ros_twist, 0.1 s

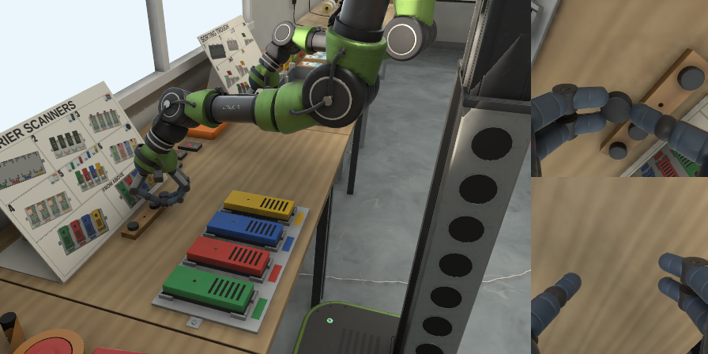R 433 -283 106, 0 0 -100, -86 -50 0, 67, tips 0 -43 145, 12 42 147, -12 42 146. L 517 182 63, -2 -1 -100, 87 48 -3, 16, tips 0 16 129, 12 -17 131, -12 -17 131. Base. Camera 39 881 623, 27 -81 -52, -95 -32 0

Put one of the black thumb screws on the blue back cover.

right_twist: {linear: {x: -0.003, y: -0.002, z: 0.001}, angular: {x: 0.00, y: 0.00, z: 0.00}}
right_gripper: {position: 0.067}
right_thumb: {thumb_x: 0.000, thumb_y: 0.000, thumb_z: 0.000}
right_index: {index_x: 0.000, index_y: 0.000, index_z: 0.000}
right_middle: {middle_x: 0.000, middle_y: 0.000, middle_z: 0.000}
left_twist: {linear: {x: -0.261, y: -0.022, z: -0.007}, angular: {x: 0.00, y: -0.02, z: 0.04}}
left_gripper: {position: 0.002}
left_thumb: {thumb_x: 0.000, thumb_y: 0.000, thumb_z: 0.000}
left_index: {index_x: 0.000, index_y: 0.000, index_z: 0.000}
left_middle: {middle_x: 0.000, middle_y: 0.000, middle_z: 0.000}
cmd_vel: {linear: {x: 0.000, y: 0.000}, angular: {z: 0.00}}
